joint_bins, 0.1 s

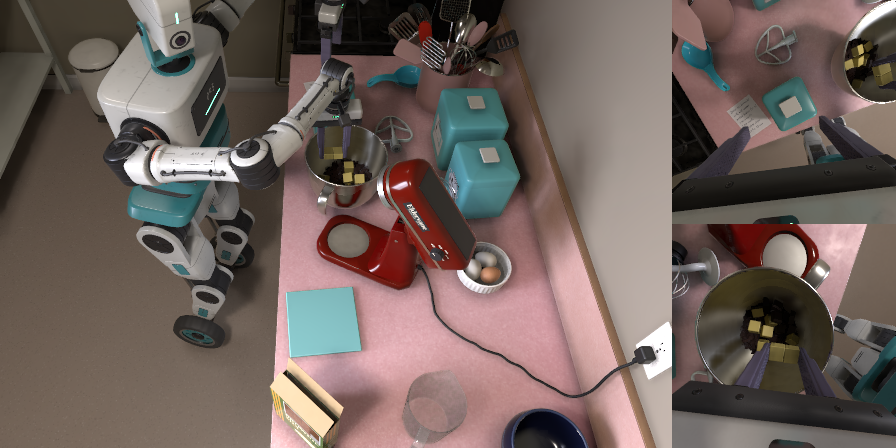R joints 105 6 -90 78 105 -94 144, 455 28 157, -1 0 -100, -95 -31 1, 51. L joints 129 57 -97 104 117 -109 50, 390 288 268, 0 0 -100, 0 -100 0, 128. Torso joints 393. Base. Camera 634 -901 1186, -10 56 -82, 98 22 3

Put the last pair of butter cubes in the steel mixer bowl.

122 127 125 128 123 133 129 97 128 128 128 128 128 128 128 255 128 128 128 128
